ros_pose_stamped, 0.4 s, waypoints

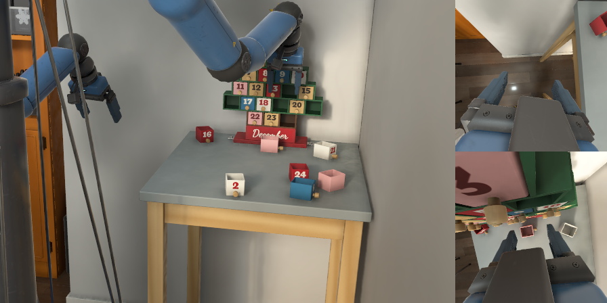R 754 -317 946, 40 7 -91, 16 -99 0, 64. L 549 149 863, 50 -5 -87, -9 -100 0, 94. Base. Camera -852 -651 1259, 91 28 -30, 30 -95 4
right_pose: {position: {x: 0.7544, y: -0.3166, z: 0.9460}, orientation: {x: -0.975, y: -0.079, z: -0.209, w: 0.019}}
right_gripper: {position: 0.0644}
left_pose: {position: {x: 0.5489, y: 0.1494, z: 0.8629}, orientation: {x: 0.965, y: -0.041, z: 0.257, w: 0.013}}
left_gripper: {position: 0.0940}
base: {forward: 0.0000, left: 0.0000, turn_left: 0.000}

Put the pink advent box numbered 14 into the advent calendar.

right_pose: {position: {x: 0.7383, y: -0.2887, z: 0.8407}, orientation: {x: -0.980, y: -0.093, z: -0.177, w: 0.017}}
left_pose: {position: {x: 0.5487, y: 0.1492, z: 0.8632}, orientation: {x: 0.965, y: -0.041, z: 0.257, w: 0.012}}
base: {forward: -0.0002, left: 0.0000, turn_left: 0.000}
